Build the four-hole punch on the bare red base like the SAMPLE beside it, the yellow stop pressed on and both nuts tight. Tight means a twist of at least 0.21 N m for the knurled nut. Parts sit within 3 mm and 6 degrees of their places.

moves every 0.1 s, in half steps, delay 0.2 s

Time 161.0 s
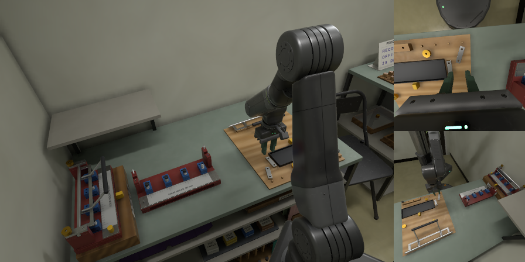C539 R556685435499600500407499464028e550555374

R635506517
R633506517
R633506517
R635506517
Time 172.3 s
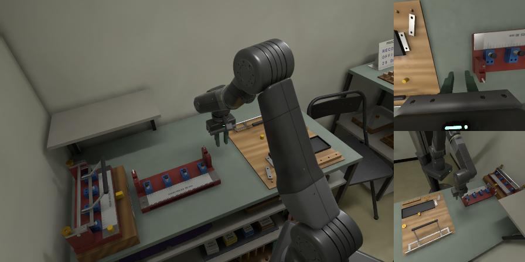C539 R509681448499600500407499464026e530563380

R597526567
R596526569
R594526568
R593526565
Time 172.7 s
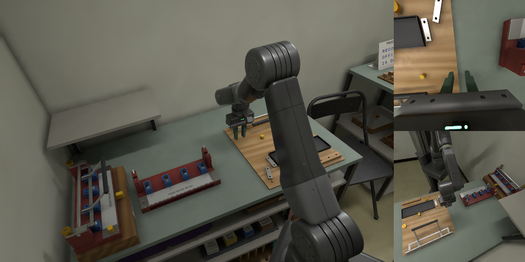C539 R530687463499600499407499464026e538570392

R587526559
R573530549
R556534538
R533534522
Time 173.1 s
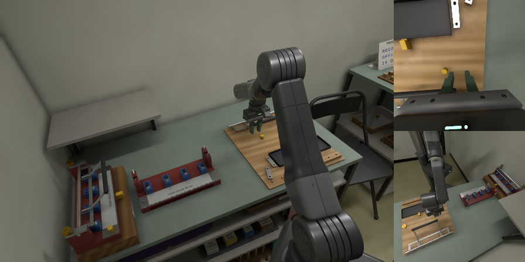C539 R550693478499600499407499464026e547579404

R517530511
R506516502
hold
R499498498
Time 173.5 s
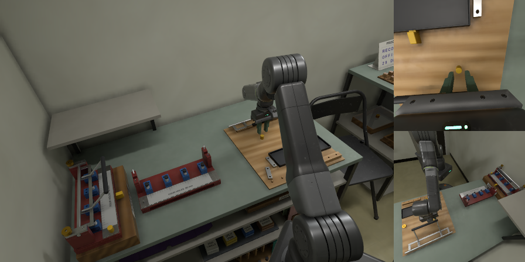C539 R558701484500600500407499464026e550586411

hold
hold
hold
hold
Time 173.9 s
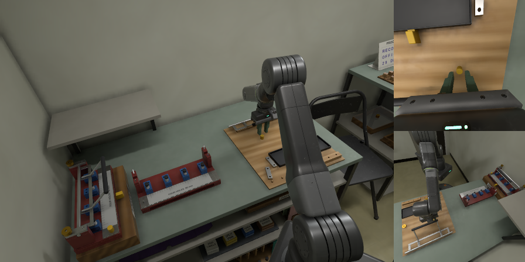C539 R558702484500600500407500464026e550586411

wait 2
R499508496
R499518496
R501526496
R501528498
R501524498
R501516498
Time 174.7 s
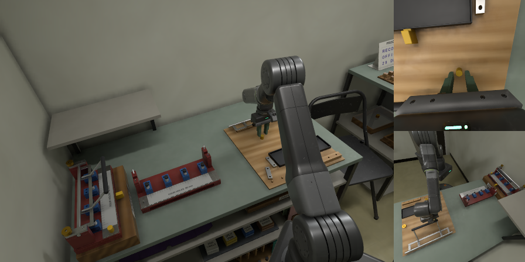C539 R558705484500600500407500464026e550588412

R501508498
hold
hold
R501498496500500500474
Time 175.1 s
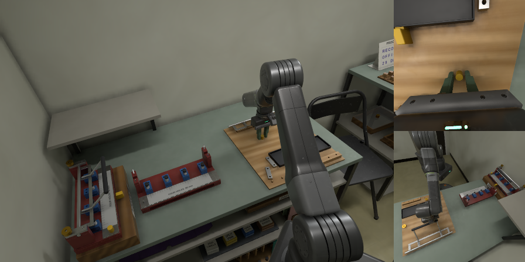C539 R558709484500600500407500464026e550590414

hold
hold
hold
hold
hold
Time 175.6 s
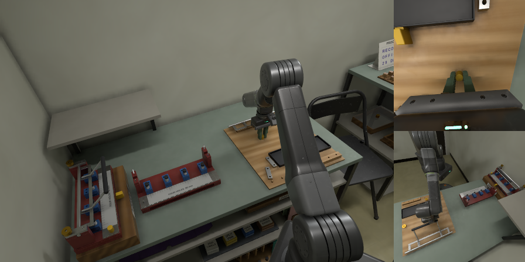C539 R558709484500600500407500464017e550590414

R499474498
R493446494
R483424487
R468414476
R443414460
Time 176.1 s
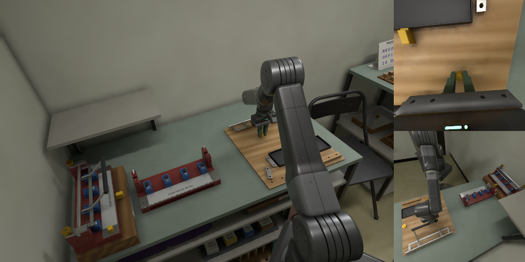C539 R557704484500600500407500464017e550587412

R422422445
R407442435
R398460430500500500500
R395476427
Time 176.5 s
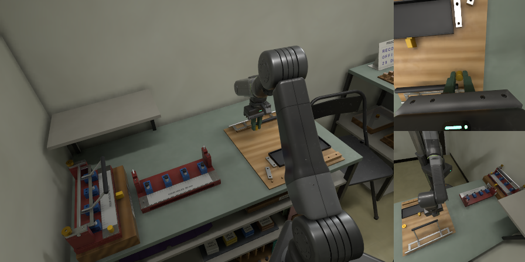C539 R546687476500600500407500464017e545575400

R393484426
R393492426
R391496424
R393498424
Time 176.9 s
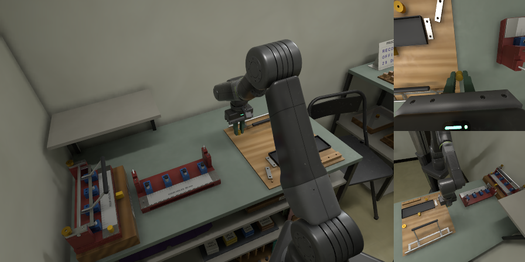C539 R524681461500600500407501464017e535567387

R393498424
R393496426
R391496424
R391498426
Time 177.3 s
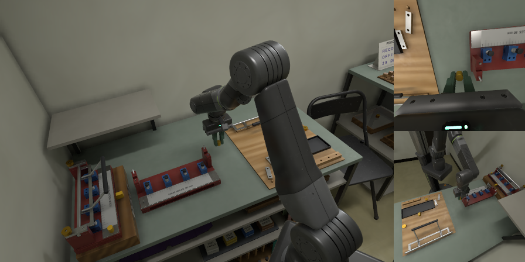C539 R500681445500600500407501464017e526564378

R393498426
R393498426
R393498426
R393498426
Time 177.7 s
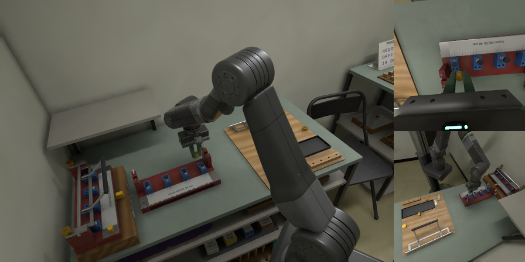C539 R477681430501600500407501464017e516563369

R393498426
R393504424
R395510427
R400524430
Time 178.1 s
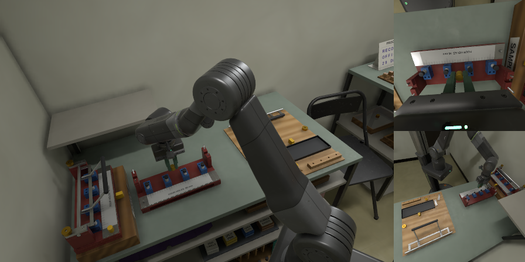C539 R453680414500600500407501464017e505566361

R410540438
R431556452
R455562468
R479556485
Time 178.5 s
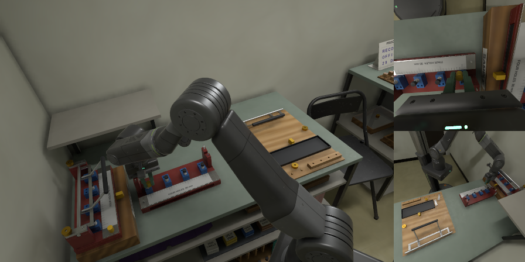C539 R432686399501600500407501464017e492573355

R493542494
R501520498
R502506501
R502498501
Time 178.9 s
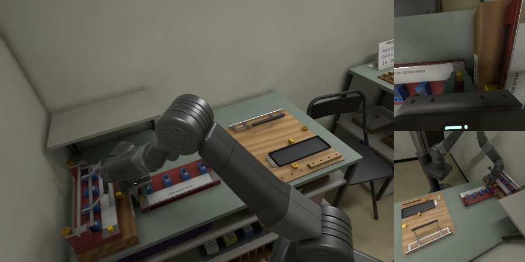C539 R425698395500600500407500464017e485580354

hold
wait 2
R504498501
hold
R504498501
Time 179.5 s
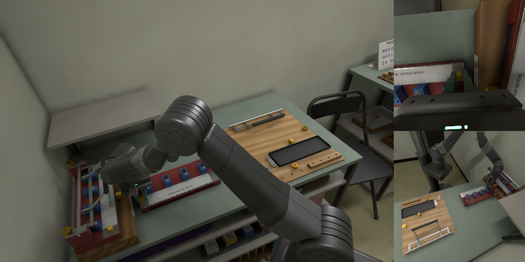C539 R425698395500600500407500464017e484581354

hold
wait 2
R502502499
R502504499
R502508499
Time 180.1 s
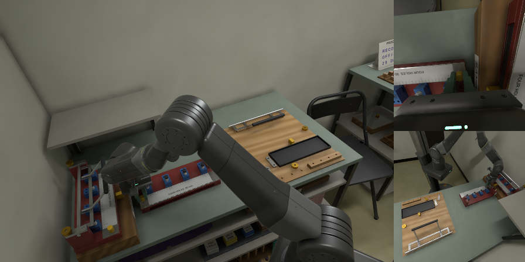C539 R425698395500600500407500464017e484581355

R502508501
R502510501
R502510501
R502510499
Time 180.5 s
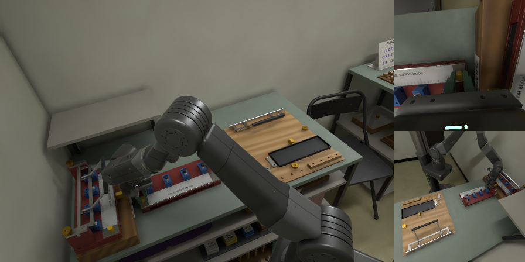C539 R425700395500600500407500464017e484581355

R502510499
R502510499
R502510501
R502512501
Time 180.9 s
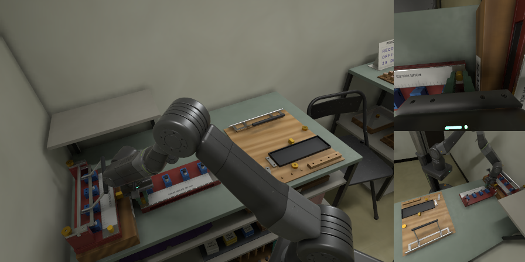C539 R425702395500600500407500464017e483582355

R502518501
hold
R500500500
R502500501
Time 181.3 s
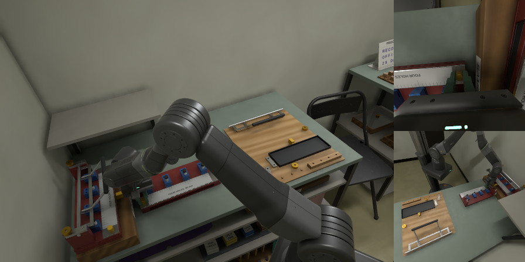C539 R425703395500600500407500464017e482583355

hold
hold
hold
hold
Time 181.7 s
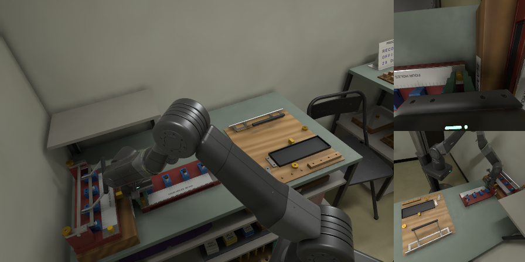C539 R425703395500600500407500464017e483583355

R502498501
R502496501
hold
hold
hold
R502496501500500500510
R502496501500500500509
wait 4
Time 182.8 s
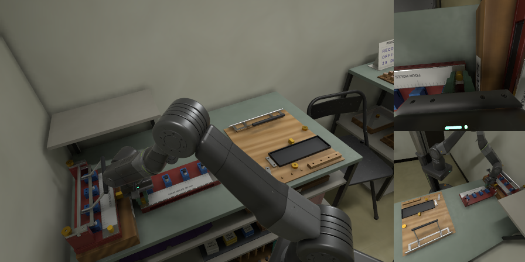C539 R425703395500600500407500464026e483583355

hold
R502498499
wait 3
R506476502
R511452503
R533438514
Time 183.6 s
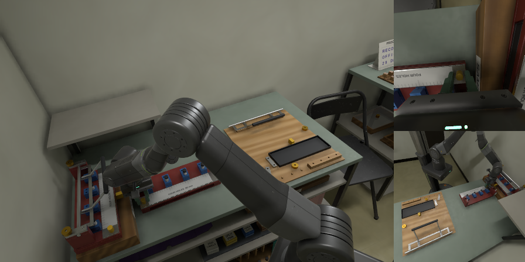C539 R426702395500600500407500464026e483582355

R557438525500500500503
R584450540
R605468548
R616486553
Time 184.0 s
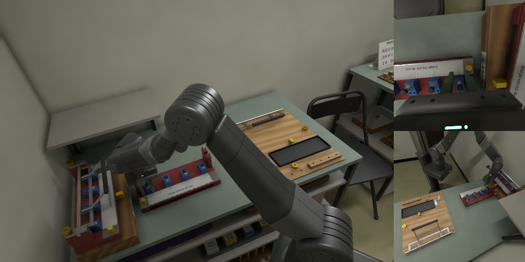C539 R434690399500600500407500464026e491574355

R620496553
R617500554
R617502554
R618502552
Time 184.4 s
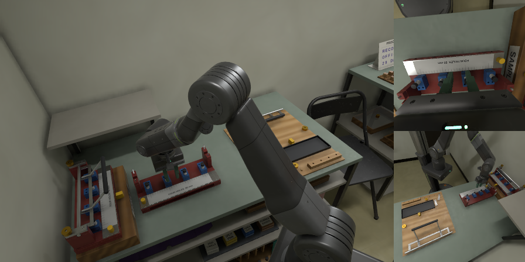C539 R459687410500600500407500464029e504566360

R618502552
R618502552
R617502554
R617502554
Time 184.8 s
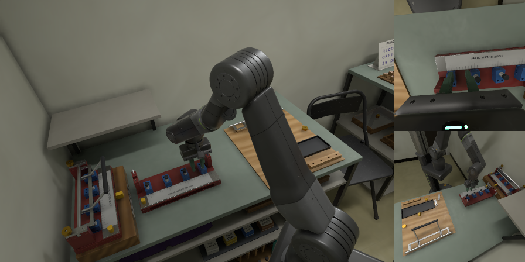C539 R487688423499600500407499464029e518562368

R616502553
R616502551
R616502551
R618502552
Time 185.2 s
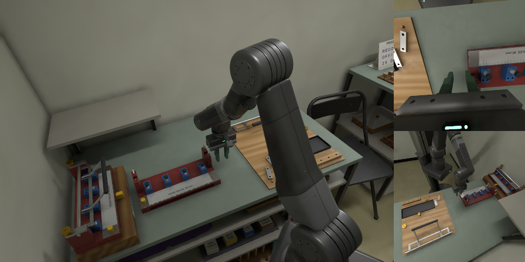C539 R509689434500600499407499464029e527561374

R617502554
R616502551
R616502551
R616502551
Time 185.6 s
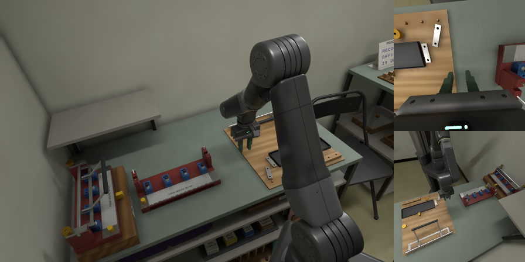C539 R534689445499600500407499464029e538562382

R616502551
R616502553
R616502551
R612506550
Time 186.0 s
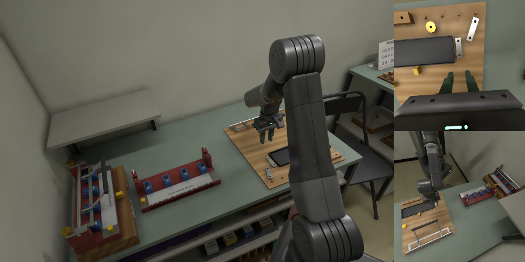C539 R559690457500600500407499464029e550566390

R605512546
R589524539
R566534530
R539538518
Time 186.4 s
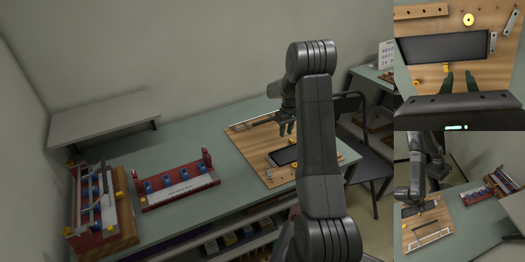C539 R582692468500600500407499464029e562572399

R519534508
R506518500
R501504498
hold
